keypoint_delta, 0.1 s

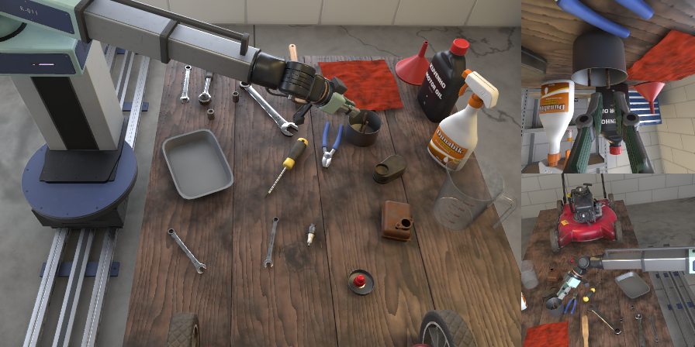R 256 836 830, 69 66 28, -36 -3 93, 14. Base. Camera 1666, 2 80 59, 100 -2 0

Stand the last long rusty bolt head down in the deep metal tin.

R461455485515500463487498537 B500500500
